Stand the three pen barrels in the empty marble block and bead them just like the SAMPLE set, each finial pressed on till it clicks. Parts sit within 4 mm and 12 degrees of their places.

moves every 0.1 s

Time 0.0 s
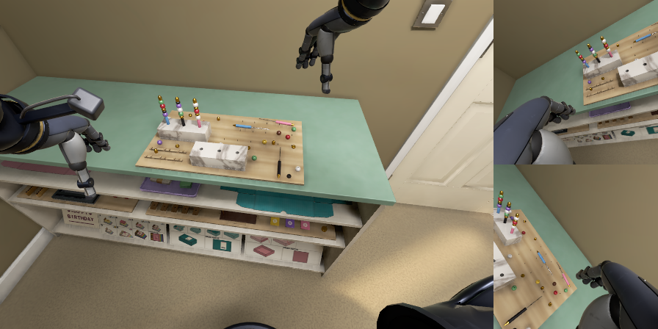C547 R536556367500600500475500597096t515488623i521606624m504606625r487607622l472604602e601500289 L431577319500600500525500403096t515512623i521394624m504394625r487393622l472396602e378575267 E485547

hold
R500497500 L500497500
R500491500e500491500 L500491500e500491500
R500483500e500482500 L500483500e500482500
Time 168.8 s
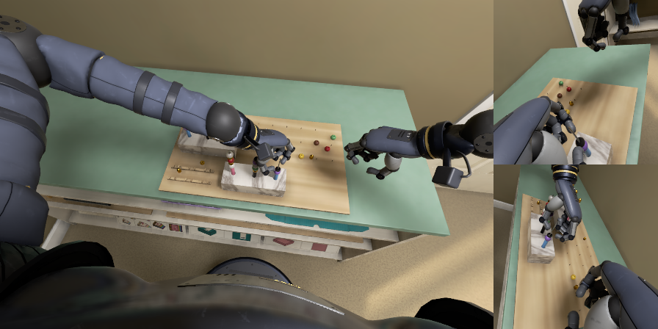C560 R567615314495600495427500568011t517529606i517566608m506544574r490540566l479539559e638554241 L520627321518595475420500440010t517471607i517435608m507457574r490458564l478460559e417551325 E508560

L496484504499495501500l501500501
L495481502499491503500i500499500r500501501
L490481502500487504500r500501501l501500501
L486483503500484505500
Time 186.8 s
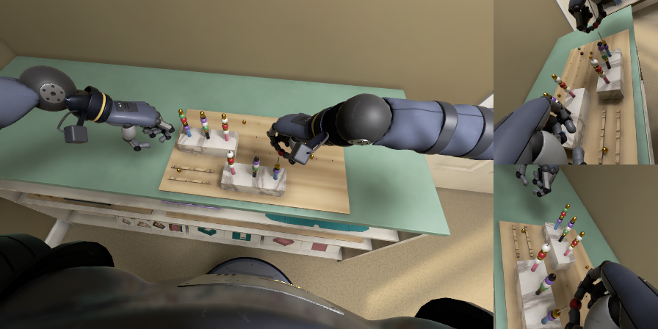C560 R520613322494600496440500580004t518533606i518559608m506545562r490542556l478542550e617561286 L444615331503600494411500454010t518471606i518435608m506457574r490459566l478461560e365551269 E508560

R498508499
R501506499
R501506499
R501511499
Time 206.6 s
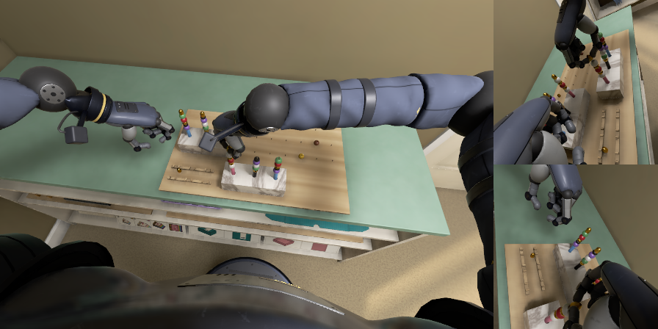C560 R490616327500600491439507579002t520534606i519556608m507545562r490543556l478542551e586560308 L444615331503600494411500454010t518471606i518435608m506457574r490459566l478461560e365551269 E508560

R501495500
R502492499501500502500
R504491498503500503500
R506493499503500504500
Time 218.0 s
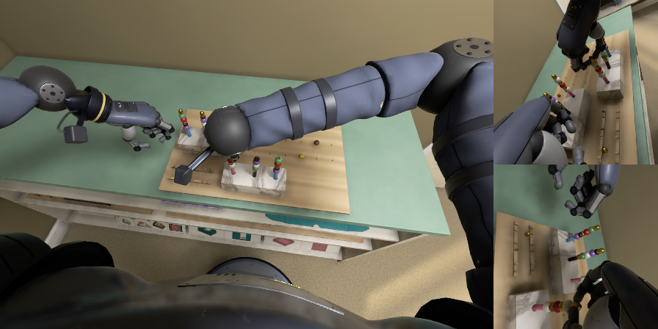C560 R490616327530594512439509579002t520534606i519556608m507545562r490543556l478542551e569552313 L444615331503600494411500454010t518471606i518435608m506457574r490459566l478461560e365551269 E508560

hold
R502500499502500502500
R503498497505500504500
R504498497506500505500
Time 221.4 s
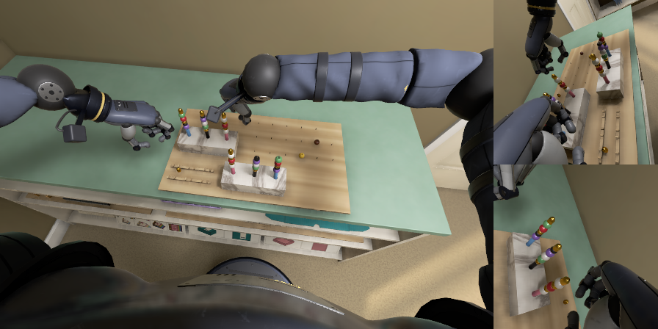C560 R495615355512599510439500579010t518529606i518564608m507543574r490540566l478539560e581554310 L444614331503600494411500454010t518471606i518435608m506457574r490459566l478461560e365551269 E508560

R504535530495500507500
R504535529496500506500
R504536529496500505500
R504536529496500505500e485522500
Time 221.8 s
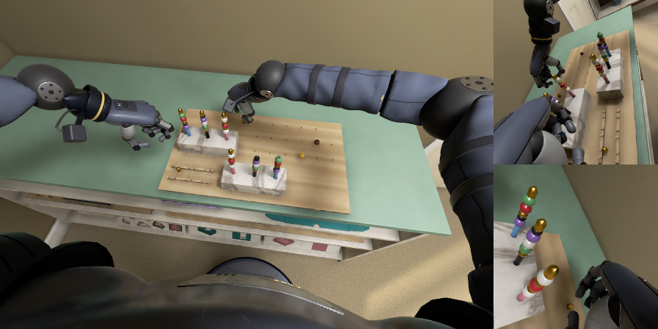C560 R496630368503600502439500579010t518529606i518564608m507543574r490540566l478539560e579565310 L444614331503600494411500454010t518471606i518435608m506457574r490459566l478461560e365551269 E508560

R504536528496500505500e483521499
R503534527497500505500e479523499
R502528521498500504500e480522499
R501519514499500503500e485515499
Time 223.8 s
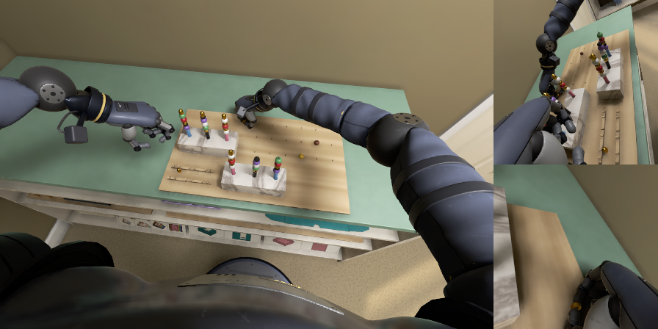C560 R498654381494600495439500579003t517532606i519556608m507543574r490540566l478539559e566581308 L444615331503600494411500454010t518471606i518435608m506457574r490459566l478461560e365551269 E508560

Rm500500497r500500497l501501497
R500498499i502491496m500500497r500500497
R500492499t501504498i501494497m500500497r500500497l501500498
R500486497t500503499i500495498m500500497r500500497l500500498
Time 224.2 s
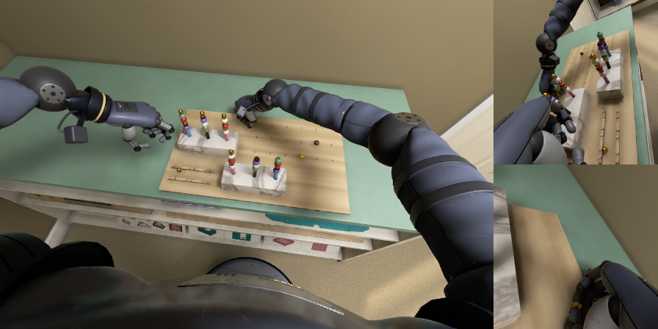C560 R498652381494600495439500579001t518534606i520557608m507544569r490540562l479540556e567580308 L444615331503600494411500454010t518471606i518435608m506457574r490459566l478461560e365551269 E508560

R502482489m500500497r500500497l500500498
R504480479t500504498i500494497m500500497r500501497l500500498e526483501
R506476469i501494497m500500497l500501498
R507473460500500500500t501506497i501493496m500500497r500501498l500501498
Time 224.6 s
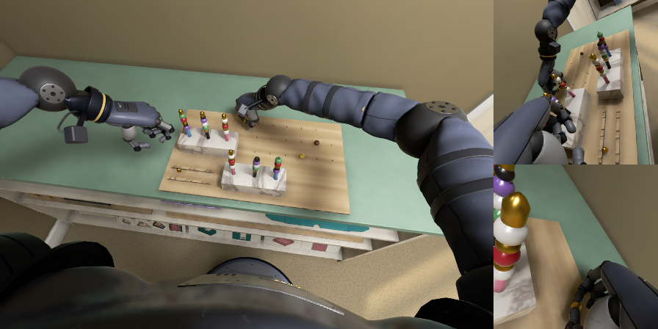C560 R499644373494600496439500579001t517534606i518557608m507544565r490541558l479540553e578573308 L444615331504600494411500454010t518471606i518435608m506457574r490459566l478461560e365551269 E508560

R507471455t501507496i502492495m500501498
R507470454t501508496i502491495r499501499l500501499
R508470454t501509495i502490494m500501499e530484490
R508470454i502489494r500501499e527483490
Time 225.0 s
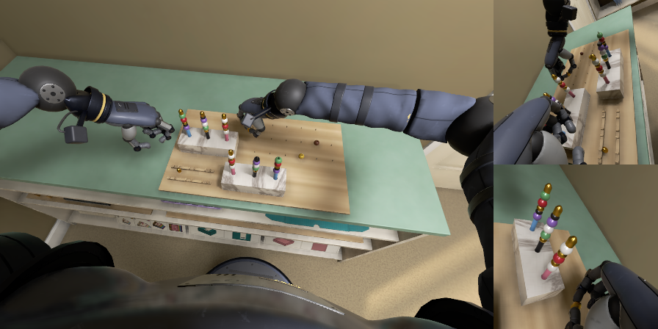C560 R503631354494600497439499580001t517534606i519556608m507545563r490542557l478541551e593566304 L444615331504600494411500454010t518471606i518435608m506457574r490459566l478461560e365551269 E508560

R507470453r500502499e523484490
R507470454t502509495e521485490
R507471456e517485491
R506474460
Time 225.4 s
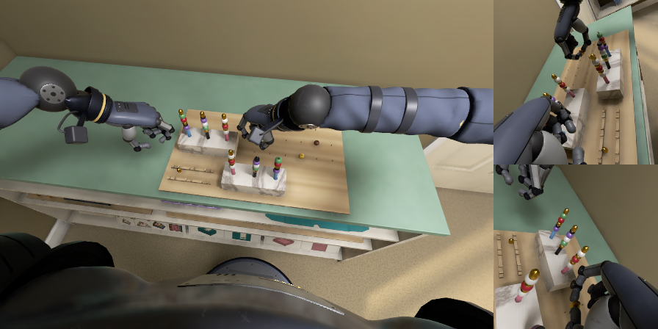C560 R505620336494600497439499580000t517534606i524555608m507545562r490543556l478542551e602560299 L444615331503600494411500454010t518471606i518435608m506457574r490459566l478461560e365551269 E508560

R505480469
R504487480
R501493490
R500498497t503509495i496490493
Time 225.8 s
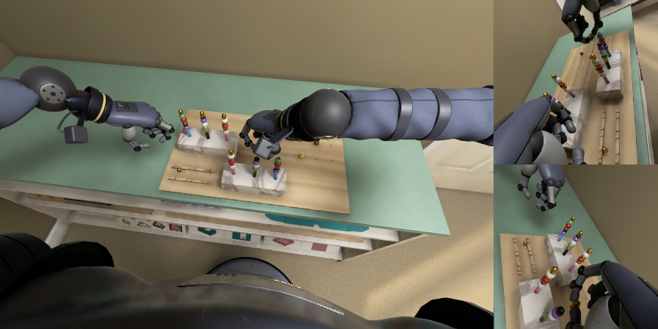C560 R507612325494600496439499579000t517535606i524555608m507545562r490543556l478542551e606557297 L444615331503600494411500454010t518471606i518435608m506457574r490459566l478461560e365551269 E508560

hold
hold
R500502498501500501500
R499503496503500502500t504506496i494493495
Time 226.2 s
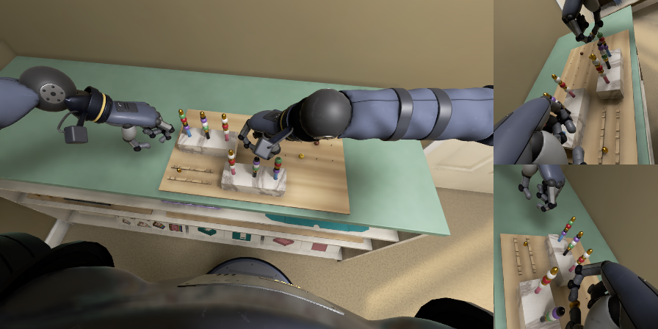C560 R507612324494600497439499579000t517535606i526554608m507545562r490543556l478542551e606558297 L444615331503600494411500454010t518471606i518435608m506457574r490459566l478461560e365551269 E508560

R499505494505500502500t503503498i493496497
R499505494505500502500
R499506496503500502500i499495497
R500506499i501495497
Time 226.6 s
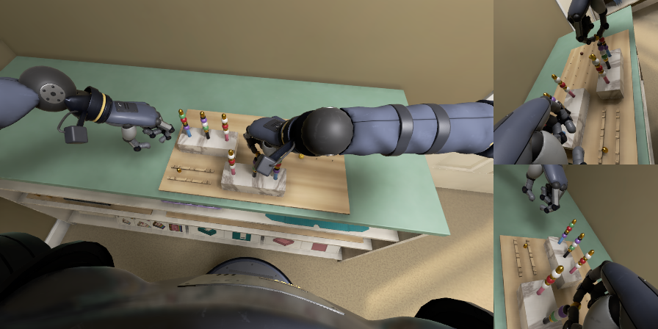C560 R507614322491600503439493579001t520534606i518556608m507545562r490543556l478542551e607562296 L444615331503600494411500454010t518471606i518435608m506457574r490459566l478461560e365551269 E508560

R500506500
R500504500
R500504500i501494497
Rt499505498i501493497
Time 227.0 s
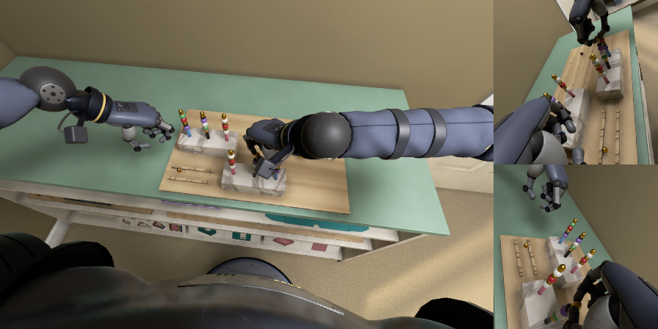C560 R507615322490599503439492579002t520534606i518557608m507545562r490543556l478542551e607563296 L444615331503600494411500454010t518471606i518435608m506457574r490459566l478461560e365551269 E508560

Rt500506497i502492496
Rt500508497i502491496
R501502500t500509496i502490495
R501498500t500509495
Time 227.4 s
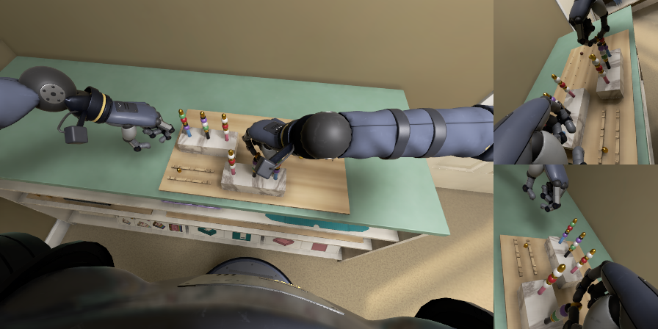C560 R507615322490599503439492579001t520534606i520556608m507545562r490543556l478542551e607563296 L444615331503600494411500454010t518471606i518435608m506457574r490459566l478461560e365551269 E508560

R500494500t500510495
R500492503498500499500i501490494
R501492505496500497500
R501494505495500497500
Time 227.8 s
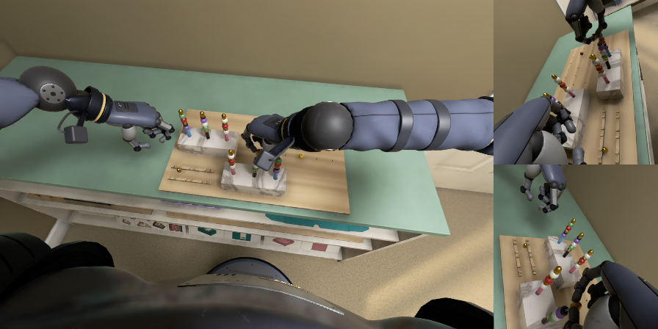C560 R507613323492600500439496579001t519534606i521556608m507545562r490543556l478542551e606560297 L444615331503600494411500454010t518471606i518435608m506457574r490459566l478461560e365551269 E508560

R501496504496500498500
hold
R501499501499500499500
Re500495501
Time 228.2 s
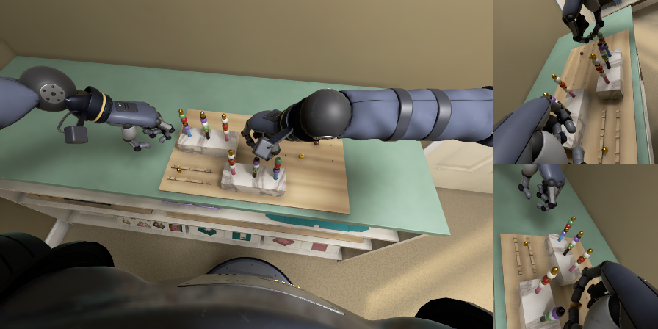C560 R507612324495600496439500579001t519534606i522555608m507545562r490543556l478542551e606558297 L444615331503600494411500454010t518471606i518435608m506457574r490459566l478461560e365551269 E508560

hold
hold
R499501499502500499500 L500493500
R499501498505500498500 L500485500
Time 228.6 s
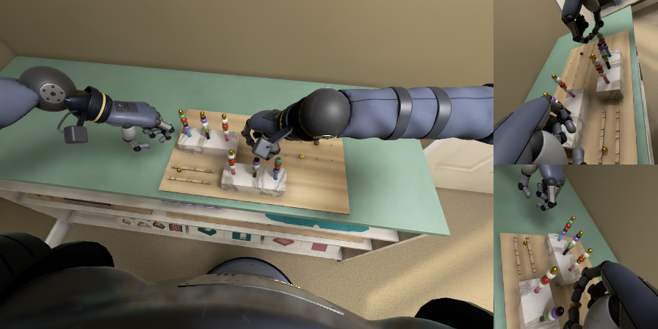C560 R507612324495600497439500579001t519534606i522555608m507545562r490543556l478542551e605557298 L444614331503600494411500454010t518471606i518435608m506457574r490459566l478461560e365551269 E508560

R499502496508501497500 L500478500
R498502495510501496500 L500473500
R498502495511500495500 L500470500
R498502495511500494500 L500471500
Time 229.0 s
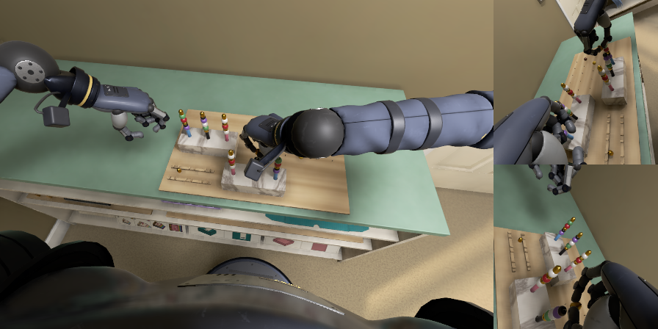C560 R507613323501599511440492579001t519534606i522555608m507545562r490543556l478542551e602558300 L444603331503600494411500454010t518471606i518435608m506457574r490459566l478461560e365550267 E508560

R499502496509500496500 L500476500
R499501498506501498500 L500483500
L501490500
R500500499501500499500
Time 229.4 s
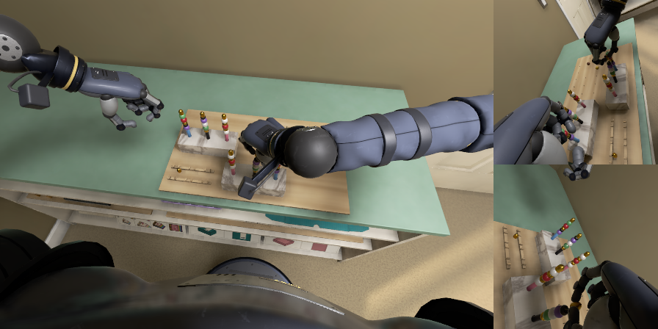C560 R507613322505598520440487579001t519534606i522555608m507545562r490543556l478542551e600560301 L444595331503600494411500454010t518471606i518435608m506457574r490459566l478461560e365550267 E508560

hold
hold
R500500500502500500500
R500500499504500500500t502510494
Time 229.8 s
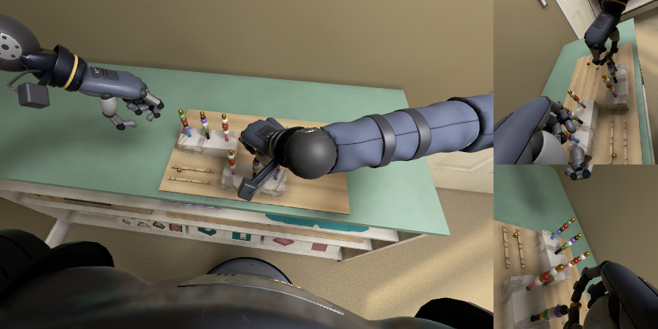C560 R507613322506597522440486579001t519534606i522555608m507545562r490543556l478542551e599560301 L444595331503600494411500454010t518471606i518435608m506457574r490459566l478461560e365550267 E508560

R500501498505500499500e498501502
R500501498506500499500
R500503499
R500505499502500500500
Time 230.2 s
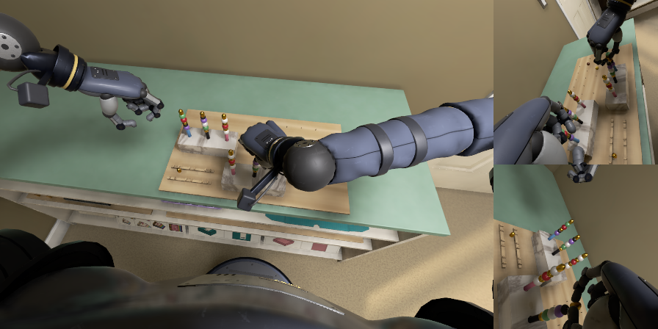C560 R507613322507596528440481577001t520534606i522555608m507545562r490543556l478542551e598561302 L444595331503600494411500454010t518471606i518435608m506457574r490459566l478461560e365550267 E508560

R500505500
R500504500
hold
R500501500
